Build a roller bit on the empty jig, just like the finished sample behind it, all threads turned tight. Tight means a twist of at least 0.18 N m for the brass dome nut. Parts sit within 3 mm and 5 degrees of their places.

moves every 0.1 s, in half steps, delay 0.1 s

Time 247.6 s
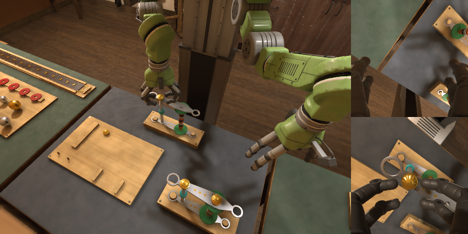C550 R488624376500600500596500527032t519476630i518524631m482524631r482476631e477582450 L569612314500600500401500484127t518574647i518426647m482426647r482574647e565577386

R511500514500388500500e499502508
R509498516500388500500e498504511
R506498518500388500500e498504511
R503500520500388500500e496502515
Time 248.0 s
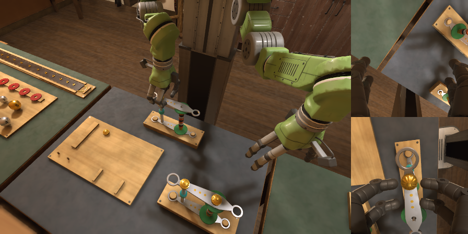C550 R491624378500600500544500590032t519476630i518524631m482524631r482476631e477582451 L569612314500600500401500484127t518574647i518426647m482426647r482574647e565577386

R500500520500386500500e496500515
R496498518500388500500e496500515
R493498518500388500500e496502515
R488500517500386500500e498502514
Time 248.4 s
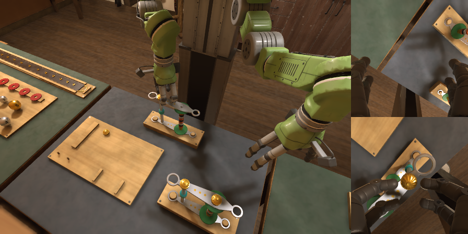C550 R491624382500600500461500592032t519476630i518524631m482524631r482476631e476582455 L569612314500600500401500484127t518574647i518426647m482426647r482574647e565577386

R485500514500386500500e497502512
R484500509500388500500e499500508
R483500508501388502500e499500506
R482502503501388502500e499496506
